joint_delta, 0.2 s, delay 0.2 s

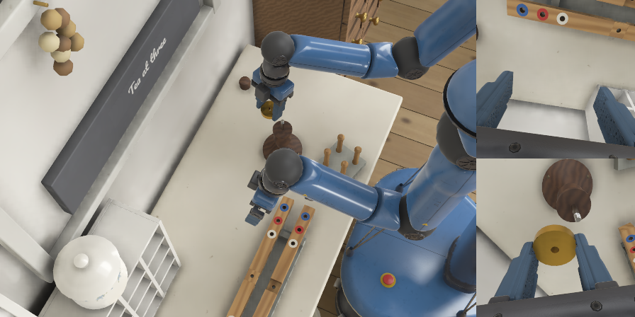R joints -29 24 88 5 -105 -40, 520 47 870, 5 12 -99, -94 34 -1, 44. L joints 15 -2 127 4 -111 -13, 430 297 898, 25 0 -97, 0 100 0, 94. Torso joints 662. Base. Camera 157 808 2239, 24 -39 -89, -90 -42 -6

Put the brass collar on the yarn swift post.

R489496492491501528491 L501499502500500500500 B500500500
